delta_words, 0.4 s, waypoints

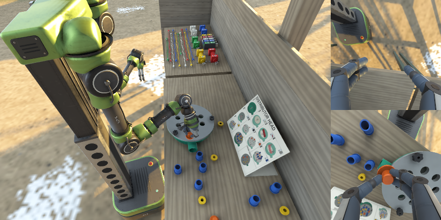R 84 867 629, -2 100 3, -60 -4 80, 14, tips 0 -14 143, 12 16 145, -12 18 146. L -247 850 1217, 0 100 0, -5 0 100, 79, tips 0 49 145, 12 -47 147, -12 -48 147. Base. Camera 1888, -5 72 69, 100 7 0

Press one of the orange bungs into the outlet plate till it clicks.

R left 10 up 1 away 175 ccw 14 close 14t500533479i500471485m500467482 L right 0 tipaway 0 open 1t500500500i500500500m500500500 B500500500
